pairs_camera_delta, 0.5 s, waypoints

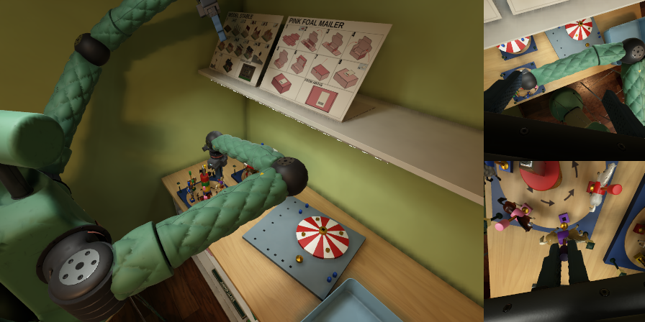R -114 74 1258, 4 82 58, 47 -53 71, 11. L -64 -419 833, 37 82 43, 5 44 -89, 110. Base. Camera 968, -4 -82 -58

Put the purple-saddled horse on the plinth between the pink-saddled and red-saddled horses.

R: position x=-2 y=+15 z=+15 rotation rx=-0.2 ry=-2.9 rz=-2.0 grip=-11 | L: position x=+1 y=+0 z=+0 | base forward=+0 left=+0 turn_left=+0.0
